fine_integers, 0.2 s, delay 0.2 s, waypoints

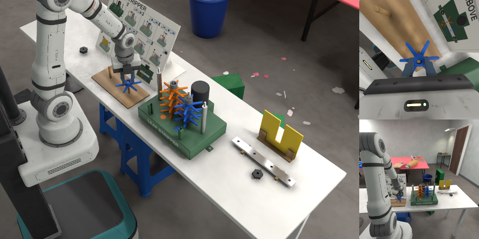R 385 93 79, 0 0 -100, 96 -28 0, 27. Base. Camera -46 -1087 1252, 33 57 -75, 87 -49 1
38524,9306,7859,-25091,-18852,-21,2687,0,0,0

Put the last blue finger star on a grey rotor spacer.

39426,6933,19816,-26308,-17191,52,1884,-13,-1,0
